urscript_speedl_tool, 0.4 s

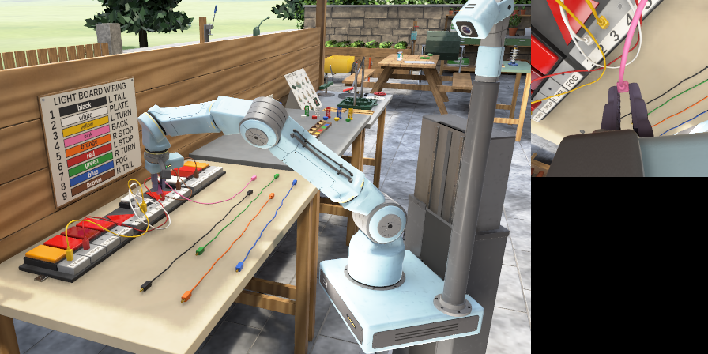R -315 483 1283, -10 98 14, 77 -1 63, 12. Base. Camera 1460, 0 33 94, 100 0 0

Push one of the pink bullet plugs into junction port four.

speedl(in_tool([0.125, 0.046, 0.049, 0.26, 0.72, -0.68]), a=5)
rq_move(255)
set_base([0.000, 0.000, 0.000])
